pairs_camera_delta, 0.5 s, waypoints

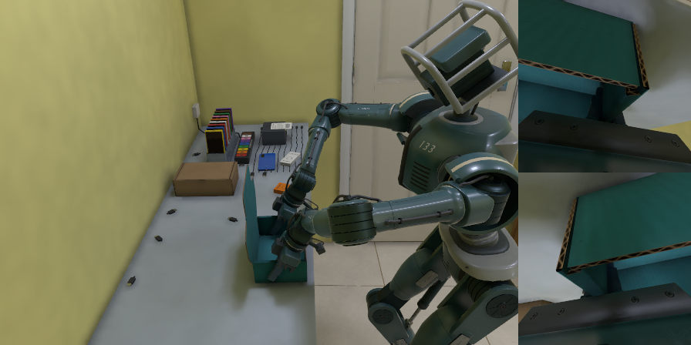R 49 190 1435, -43 78 45, -5 47 -88, 9. L 39 292 1234, -45 78 45, -4 48 -88, 9. Base. Camera 874, -7 -88 -48

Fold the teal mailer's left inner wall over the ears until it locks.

R: position x=+1 y=+5 z=+4 rotation rx=+0.1 ry=-0.2 rz=+0.5 grip=-1 | L: position x=+0 y=+17 z=+7 rotation rx=-2.7 ry=-1.6 rz=-0.8 grip=-1 | base forward=+0 left=+0 turn_left=+0.0
